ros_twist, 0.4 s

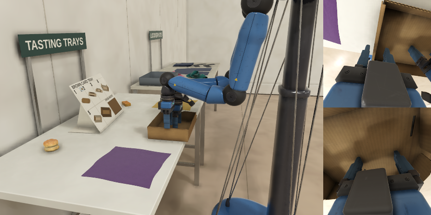R 451 -58 15, 1 0 -100, 5 -100 0, 94. L 448 137 84, 0 2 -100, 4 -100 -2, 42. Base. Camera 114 1313 531, 28 -92 -28, -96 -29 -2

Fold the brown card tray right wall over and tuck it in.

right_twist: {linear: {x: 0.000, y: 0.000, z: 0.000}, angular: {x: 0.00, y: 0.00, z: 0.00}}
right_gripper: {position: 0.094}
left_twist: {linear: {x: 0.002, y: -0.045, z: -0.003}, angular: {x: -0.04, y: -0.01, z: 0.00}}
left_gripper: {position: 0.042}
cmd_vel: {linear: {x: 0.000, y: 0.000}, angular: {z: 0.000}}
